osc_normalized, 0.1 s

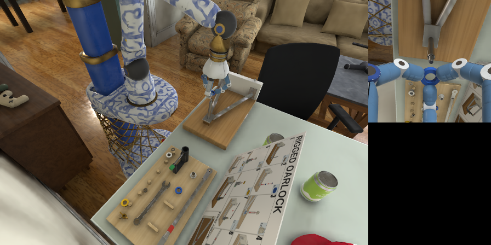R 428 4 954, -1 0 -100, 89 -45 -1, 19, tips 0 -16 131, 15 9 131, -16 9 132. Base. Camera 606 -550 1407, -32 59 -74, 87 49 2

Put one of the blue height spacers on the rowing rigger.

[-0.001, 0.009, -0.063, 0.032, -0.021, 0.000, 0.95, 0.000, 0.000, 0.000, 0.000, 0.000, 0.000, 0.000, 0.000, 0.000, 0.000, 0.000, 0.000]
